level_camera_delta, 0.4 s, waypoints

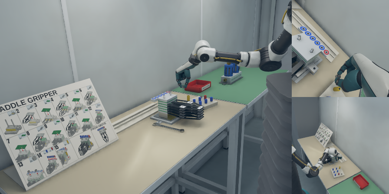R 175 410 1331, 2 100 0, -87 2 49, 1, tips 15 36 124, 16 59 125, 7 45 63, -10 42 56, -22 42 51. Base. Camera 1394, -2 33 94, 100 7 0

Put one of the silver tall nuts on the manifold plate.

R448473446499430501499t501513496i502488496m500500500r500500500l501499500 B500500500
